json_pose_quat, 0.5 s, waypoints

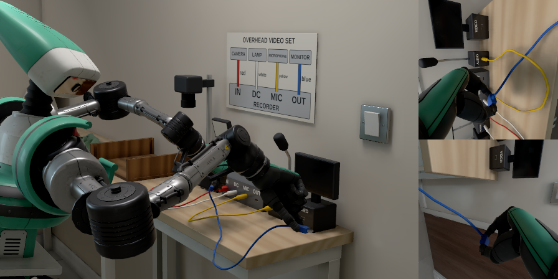R 467 -437 970, 23 -62 -75, 86 49 -14, 8, tips 14 30 124, 16 60 125, 7 45 63, -10 43 56, -22 42 51. L 506 -44 957, 24 60 -76, -84 52 14, 7, tips 14 -31 124, 15 -62 126, 6 -45 63, -10 -43 56, -22 -42 51. Base. Camera -297 -1301 1351, 53 83 -18, 84 -54 0
{"right": {"position": [0.467, -0.437, 0.970], "rotation": [0.264, 0.448, 0.822, -0.231], "gripper": 0.008, "thumb": [0.014, 0.030, 0.124], "index": [0.016, 0.060, 0.125], "middle": [0.007, 0.045, 0.063], "ring": [-0.010, 0.043, 0.056], "little": [-0.022, 0.042, 0.051]}, "left": {"position": [0.506, -0.044, 0.957], "rotation": [0.263, -0.437, 0.830, 0.224], "gripper": 0.007, "thumb": [0.014, -0.031, 0.124], "index": [0.015, -0.062, 0.126], "middle": [0.006, -0.045, 0.063], "ring": [-0.010, -0.043, 0.056], "little": [-0.022, -0.042, 0.051]}, "base": [0.000, 0.000, 0.000]}

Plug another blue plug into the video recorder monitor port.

{"right": {"position": [0.518, -0.366, 0.961], "rotation": [0.280, 0.315, 0.898, -0.130], "gripper": 0.000, "thumb": [0.016, 0.046, 0.119], "index": [0.018, 0.045, 0.119], "little": [-0.021, 0.042, 0.051]}, "left": {"position": [0.543, -0.038, 0.954], "rotation": [0.279, -0.306, 0.901, 0.125], "gripper": 0.000, "thumb": [0.015, -0.038, 0.122], "index": [0.016, -0.054, 0.124], "ring": [-0.010, -0.043, 0.057], "little": [-0.021, -0.042, 0.052]}}
